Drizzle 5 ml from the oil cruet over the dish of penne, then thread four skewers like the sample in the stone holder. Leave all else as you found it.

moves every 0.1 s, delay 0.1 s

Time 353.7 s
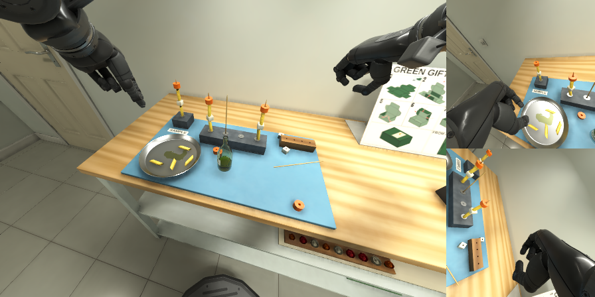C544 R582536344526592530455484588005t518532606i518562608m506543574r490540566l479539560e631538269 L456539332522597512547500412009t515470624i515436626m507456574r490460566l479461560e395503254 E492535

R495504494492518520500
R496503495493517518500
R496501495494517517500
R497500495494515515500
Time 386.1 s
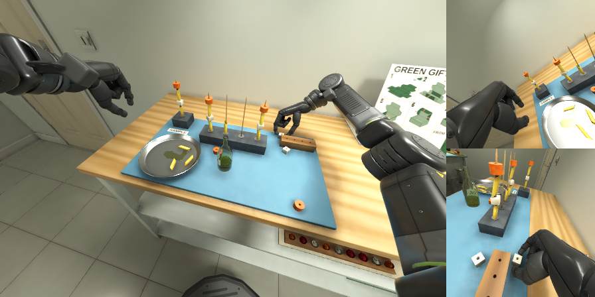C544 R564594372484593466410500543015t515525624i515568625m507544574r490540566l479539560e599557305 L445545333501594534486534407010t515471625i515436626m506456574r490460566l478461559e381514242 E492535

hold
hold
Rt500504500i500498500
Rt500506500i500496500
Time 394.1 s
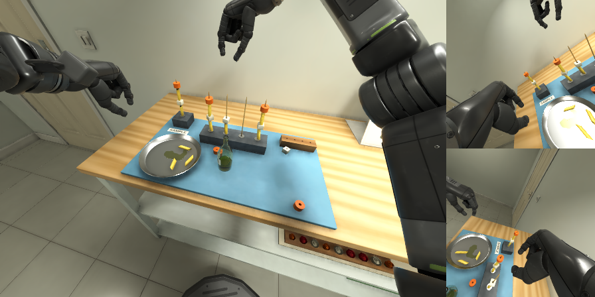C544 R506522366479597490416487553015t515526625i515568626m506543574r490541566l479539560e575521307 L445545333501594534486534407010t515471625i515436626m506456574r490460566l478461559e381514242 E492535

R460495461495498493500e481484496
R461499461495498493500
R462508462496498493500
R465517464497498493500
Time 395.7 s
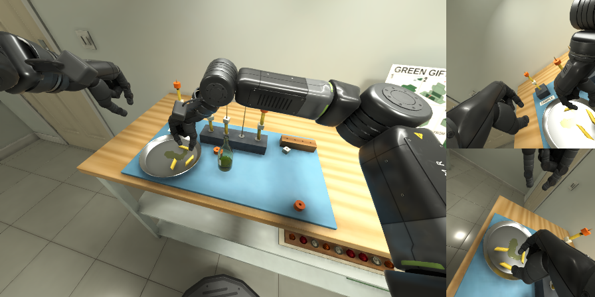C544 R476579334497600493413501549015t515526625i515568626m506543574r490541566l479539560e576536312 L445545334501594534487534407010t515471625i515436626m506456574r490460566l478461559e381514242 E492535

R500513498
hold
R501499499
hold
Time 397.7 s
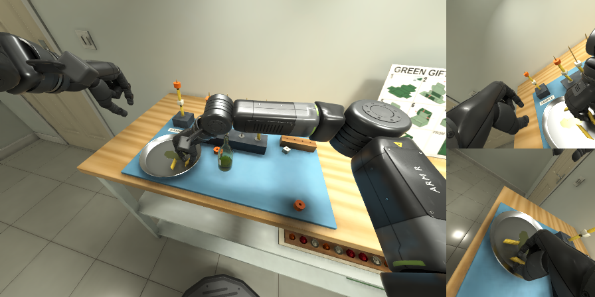C544 R475593333497600495413499549003t515534625i516561626m506544574r490540566l479539560e576544313 L445545334501594534487534407010t515471625i515436626m506456574r490460566l478461559e381514242 E492535

Rt500505500i501494500
Rt500501500i500496500
Rt500501499i500497498m500500499r500500499l500500499
hold
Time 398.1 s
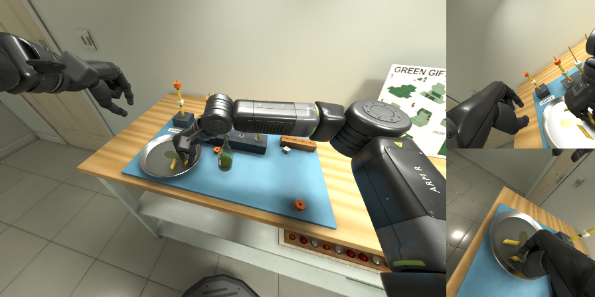C544 R475593333496600495413499549001t515536625i516560627m506544574r490540566l479539560e576544313 L445545334501594534487534407010t515471625i515436626m506456574r490460566l478461559e381514242 E492535

Rr500500498l500500498
Rm500500499
R502497499i500498500
R502490499
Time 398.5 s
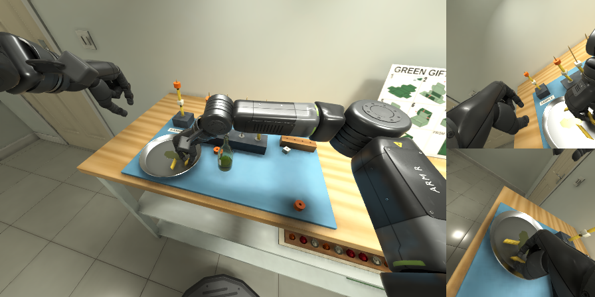C544 R475593333497600495413500549001t515536624i516559625m506544573r490540564l478539558e576544313 L445545334501594534487534407010t515471625i515436626m506456574r490460566l478461559e381514242 E492535

R501481499
R501476499
R501481499
R500490499
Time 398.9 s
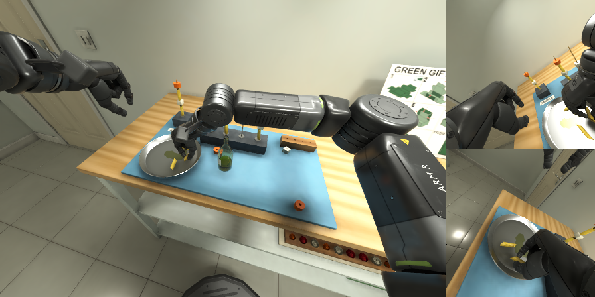C544 R475586333497600495413500549001t515536624i516559626m506544573r490540564l478539558e576541313 L445545334501594534487534407010t515471625i515436626m506456574r490460566l478461559e381514242 E492535

hold
hold
hold
R504494501504498499500e504493498
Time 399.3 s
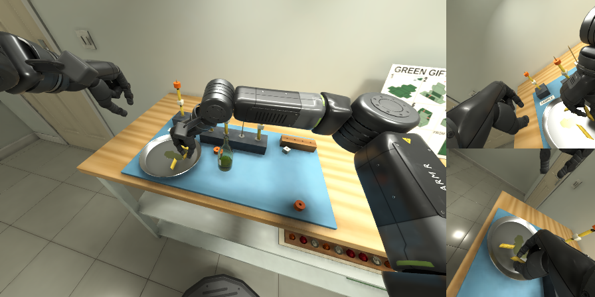C544 R475585333497600495413500549001t515536624i516559626m506544573r490540564l478539558e576540312 L445545334501594534487534407010t515471625i515436626m506456574r490460566l478461559e381514242 E492535

R508490503508497499500
R511485506512495499500
R512483506515494498500
R513480508517494498500
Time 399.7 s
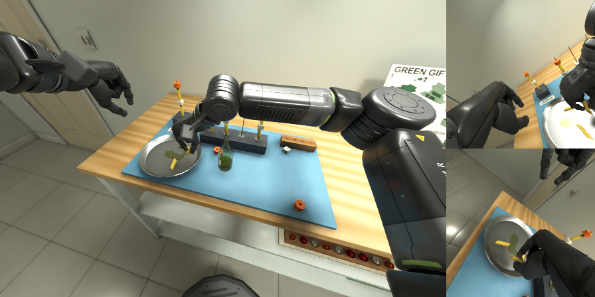C544 R478581336499600508410495544001t515536624i516559626m506544573r490540564l478539558e578537312 L445545334501594534487534407010t515471625i515436626m506456574r490460566l478461559e381514242 E492535

R513481507517494497500
R514481507518493497500
R513482507518493498500
R513483508517493498500
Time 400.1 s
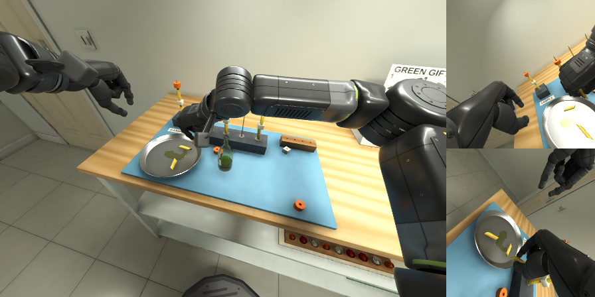C544 R483573340500594533406489533001t515536624i516559626m506544573r490540564l478539558e584533309 L445545334501594534487534407010t515471625i515436626m506456574r490460566l478461559e381514242 E492535

R513484507517493498500e513494493
R513484507518493498500e514493492
R513483507518494498500
R513484507518494497500
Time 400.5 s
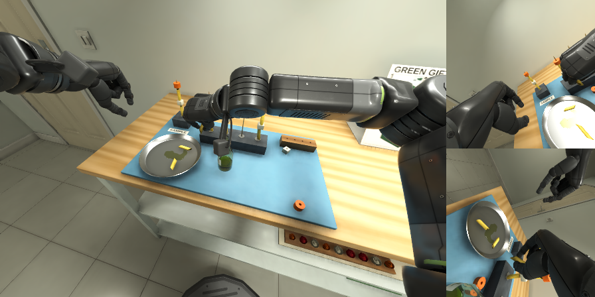C544 R488566344498583556403484520001t515536624i516559626m506544573r490540564l478539558e590530306 L445545334501594534487534407010t515471625i515436626m506456574r490460566l478461559e381514242 E492535

R513483507518493497500
R513485507517493498500
R513485507518493498500
R513485508518493498500
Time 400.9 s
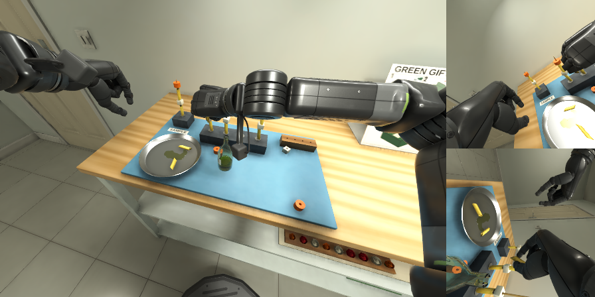C544 R493559348494566575402484507001t515536624i516559626m506544573r490540564l478539558e597530303 L445545333501594534487534407010t515471625i515436626m506456574r490460566l478461559e381514242 E492535

R513485508518494497500
R514485508518494497500
R513484508518493498500
R513484509517493498500
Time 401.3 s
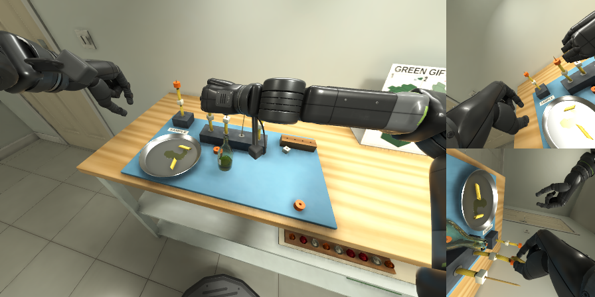C544 R498552353489545589401488494001t515536624i516559626m506544573r490540564l478539558e604533299 L445545334501594534487534407010t515471625i515436626m506456574r490460566l478461559e381514242 E492535

R514484510518493498500
R515484510518494498500e515505489
R515483510518494498500
R514483510517494497500
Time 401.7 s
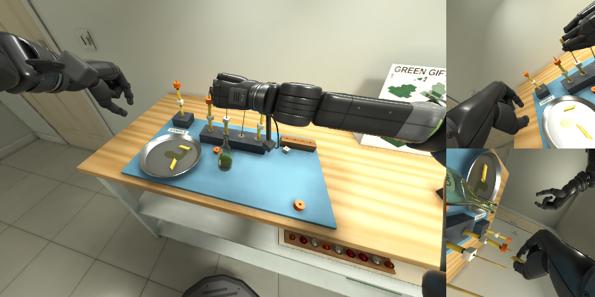C544 R503545358481522596402494482001t515536624i516559626m506544573r490540564l478539558e610536295 L445545334501594534487534407010t515471625i515436626m506456574r490460566l478461559e381515242 E492535

R513487509515494497500
R509496507511495499500
R506506504507497500500
R502507501
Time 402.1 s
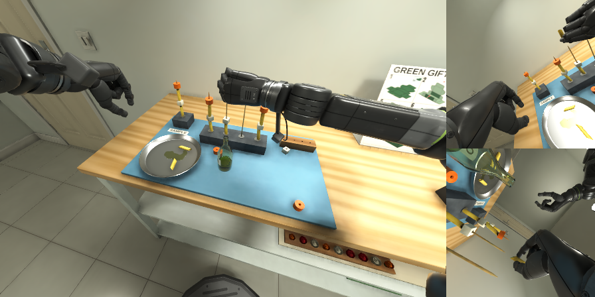C544 R507541362474504596404500473001t515536624i516559626m506544573r490540564l478539558e615539292 L445545334501594534487534407010t515471625i515436626m506456574r490460566l478461559e381515243 E492535

hold
hold
hold
hold
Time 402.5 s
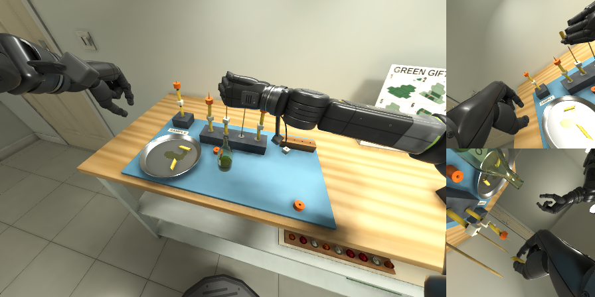C544 R508543362473502596404501473001t515536624i516559626m506544573r490540564l478539558e616542292 L445545334501594534487534407010t515471625i515436626m506456574r490460566l478461559e381514242 E492535

R500501498499500499500
R500504498497500498500
R500507498
R499508498498500500500
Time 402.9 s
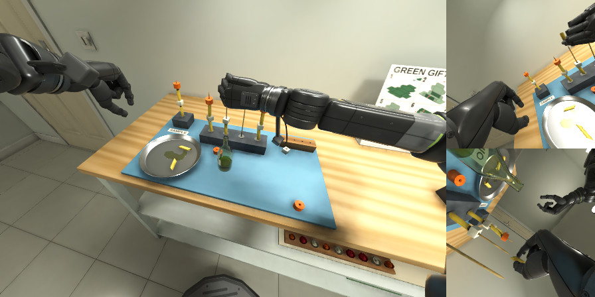C544 R508544361473505596404502473001t515536624i516559626m506544573r490540564l478539558e616541292 L445545334501594534487534407010t515471625i515436626m506456574r490460566l478461559e381514242 E492535

R500510498499500500500
R500510499
R501517499
R501524499
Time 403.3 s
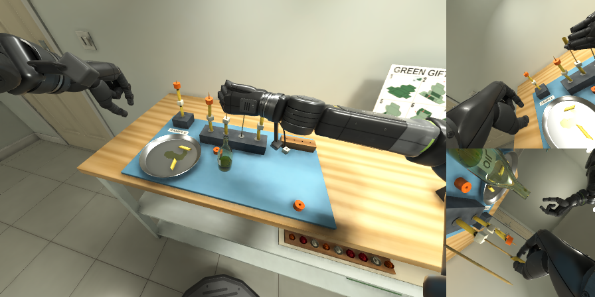C544 R507549361473506596404502473001t515536624i516559626m506544573r490540564l478539558e616543292 L445545334501594534487534407010t515471625i515436626m506456574r490460566l478461559e381514242 E492535

R501529499
R500530499
R500528499
R500523498
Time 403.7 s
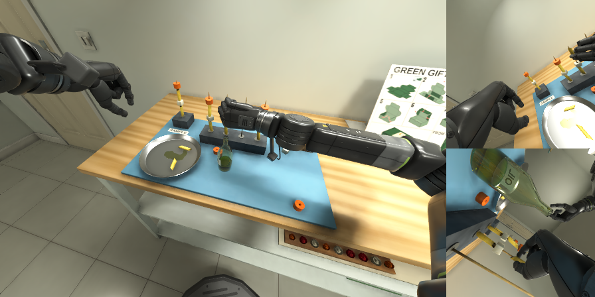C544 R508561361473506596404502473001t515536624i516559626m506544573r490540564l478539558e616553293 L445545334501594534486534407010t515471625i515436626m506456574r490460566l478461559e381514242 E492535

R500513498
hold
R500499499
hold
